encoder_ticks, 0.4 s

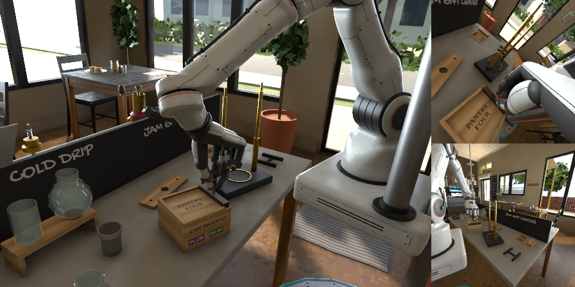R joints -66 28 101 -51 104 120, 314 363 911, -4 -4 -100, 17 -99 3, 3, tips 22 53 176, 34 79 178, 9 77 177, -15 61 79, -31 60 72. Torso joints 514. Base. Camera -212 884 1322, 66 -65 -38, -69 -72 4
1295,2370,3194,1468,3228,3417,3,22,53,176,34,79,178,9,77,177,-15,61,79,-31,60,72,514,0,0,2048

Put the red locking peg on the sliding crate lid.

1295,2376,3199,1476,3212,3427,0,24,67,171,31,68,174,9,73,176,-15,61,79,-30,59,72,514,0,0,2048
